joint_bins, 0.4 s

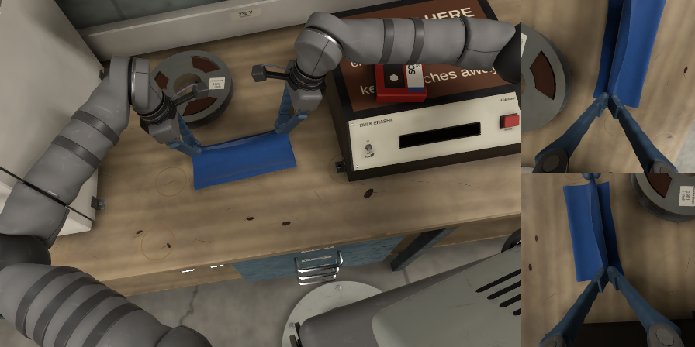R joints 78 21 -81 94 -123 91 -39, 524 49 56, 2 34 -94, 100 -10 -1, 0. L joints 83 51 -86 96 -119 102 -83, 544 260 55, -3 -15 -99, -100 9 2, 1. Camera 85 154 781, 43 -3 -90, -29 -95 -11

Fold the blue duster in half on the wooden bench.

123 124 125 112 128 120 118 41 120 120 127 112 128 118 123 41
